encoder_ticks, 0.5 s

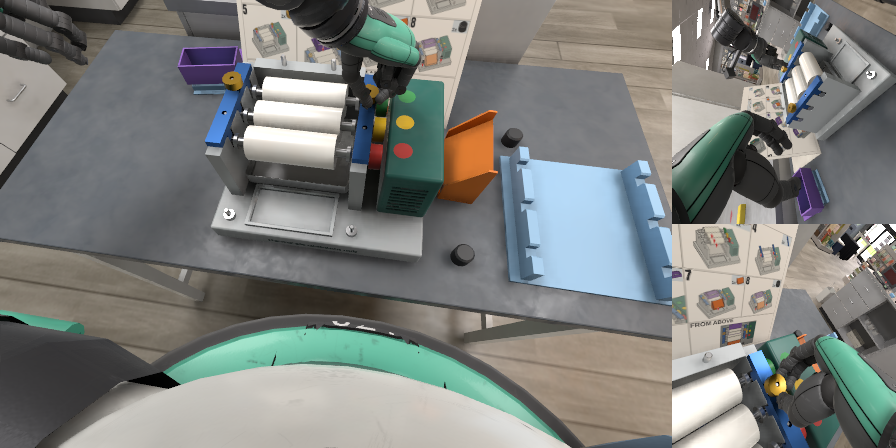R joints 111 6 -104 96 81 -106 140, 444 14 995, 0 -1 -100, 58 -82 1, 8, tips 9 36 121, 22 64 124, 6 55 121, -10 43 56, -22 41 51. L joints 80 111 -72 112 142 -61 -100, 389 403 1062, 49 -7 -87, -13 98 -15, 37, tips 15 -21 124, 23 -73 126, 6 -73 125, -10 -40 66, -22 -39 60. Torso joints 268. Base. Head 9 60. Camera 104 9 1299, 41 8 -91, 15 -99 -2
3313,2116,861,3139,2970,841,3644,8,9,36,121,22,64,124,6,55,121,-10,43,56,-22,41,51,2954,3309,1224,3320,3667,1354,905,37,15,-21,124,23,-73,126,6,-73,125,-10,-40,66,-22,-39,60,268,0,0,2048,2147,2730

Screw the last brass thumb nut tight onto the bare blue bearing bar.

3317,2105,859,3113,2982,841,3658,0,18,63,111,21,46,119,6,49,119,-10,43,55,-21,41,52,2954,3305,1224,3315,3667,1352,904,37,15,-21,124,23,-73,126,6,-73,125,-10,-40,66,-21,-39,60,267,0,0,2048,2147,2730
